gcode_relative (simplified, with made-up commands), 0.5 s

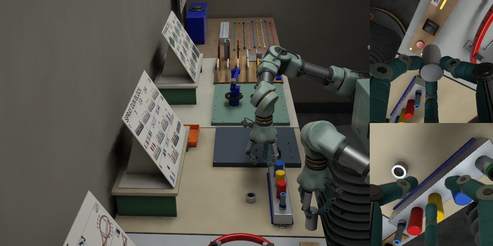R 464 47 110, -1 -1 -100, -98 -19 1, 42, tips 0 -29 147, 25 15 147, -25 14 146. L 380 423 171, 0 0 -100, 57 82 0, 26, tips 0 21 146, 18 -10 146, -18 -10 146. Base. Camera 693 1539 1037, 2 -89 -46, -100 0 -5

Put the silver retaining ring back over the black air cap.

T1 G91 G1 X34.3 Y43.0 Z-56.0 A0.3 B0.1 C10.4 S41.9
T2 G91 G1 X0.0 Y0.0 Z0.0 A0.0 B0.0 C0.0 S10.9
